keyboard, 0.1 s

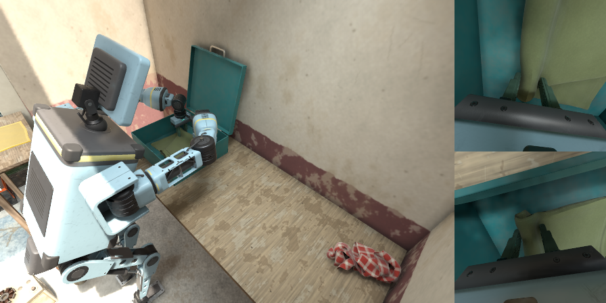R -110 880 1015, -1 100 -1, -72 -1 -70, 38. L -250 881 1153, -1 100 -1, -72 -1 -69, 38. Base. Camera 924, 1 66 75, 100 -2 0

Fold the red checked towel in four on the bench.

R> d5 r1 w5 i2 l2 L> d5 w5 i2 l2
